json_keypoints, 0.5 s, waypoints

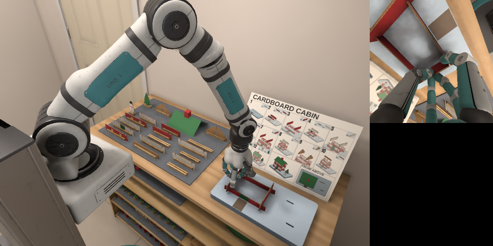R 470 -310 864, 3 -1 -100, 9 100 -1, 2, tips 0 -5 146, 41 -13 147, 6 9 145, -6 9 146, -41 -13 147. Base. Camera -161 -499 1577, 67 45 -59, 55 -84 -1
{"arm": {"points": [466.8, -308.8, 984.4, 468.8, -320.9, 864.5, 470.9, -299.1, 864.3], "thumb": [0.0, -5.5, 145.9], "index": [40.7, -13.3, 146.6], "middle": [6.5, 8.6, 145.4], "ring": [-6.0, 8.8, 145.9], "little": [-40.7, -13.3, 146.6]}, "base": [0.0, 0.0, 0.000]}

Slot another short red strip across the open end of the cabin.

{"arm": {"points": [466.7, -308.4, 980.5, 468.3, -325.4, 860.7, 471.3, -293.9, 860.4], "thumb": [0.0, -13.5, 145.9], "index": [40.4, -13.3, 146.5], "middle": [9.5, 13.6, 145.4], "ring": [-9.0, 13.8, 145.9], "little": [-40.4, -13.3, 146.5]}, "base": [-0.2, 0.0, 0.000]}
